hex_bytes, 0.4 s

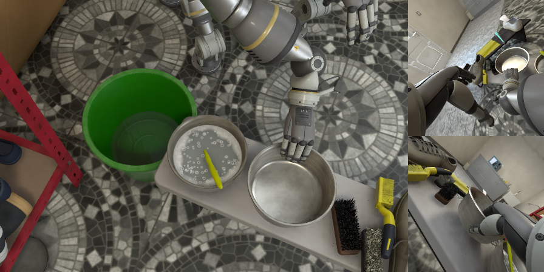R 193 982 417, -11 94 -33, -6 -34 -94, 0, tips 14 40 105, 18 49 106, 2 48 105, -10 48 101, -23 51 91. L 240 718 571, 0 100 0, -39 0 92, 81, tips 13 10 103, 18 -89 104, 3 -89 105, -11 -90 102, -24 -88 86. Camera 1052, -1 90 43, 100 1 0

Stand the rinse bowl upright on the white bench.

8057FA8167F97FD7F6FFF800800800800800800800800800800800800800800800800800800800800800000800800800800800800800800800800800800800800800
